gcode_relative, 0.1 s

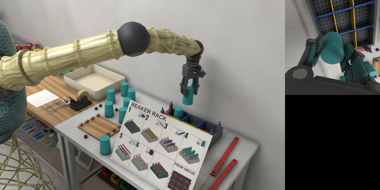R 908 -402 236, -1 1 -100, -96 28 1, 49. Camera -37 -1252 926, 52 69 -50, 81 -59 2

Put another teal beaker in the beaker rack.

G91 G1 X5.8 Y-7.6 Z-8.9 A0.0 B0.0 C0.0 S37.9
